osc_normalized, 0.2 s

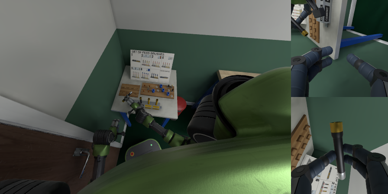R 530 -42 133, 94 33 3, -17 40 90, 9, tips 0 -13 144, 12 13 147, -12 13 147. L 350 93 113, 67 -33 -66, -60 29 -75, 26, tips 0 22 145, 12 -21 147, -12 -21 147. Base. Head -22 60. Camera 93 -25 845, 46 -19 -86, -38 -92 0

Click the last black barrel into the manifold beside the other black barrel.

[-0.071, 0.000, 0.025, -0.395, -0.103, 0.146, 1.00, 0.000, 0.000, 0.000, 0.000, 0.000, 0.000, 0.000, 0.000, 0.000, 0.000, 0.000, 0.000, 0.000, 0.000, 0.000, 0.59, 0.000, 0.000, 0.000, 0.000, 0.000, 0.000, 0.000, 0.000, 0.000, 0.000, 0.000, 0.000, 0.000, 0.000]
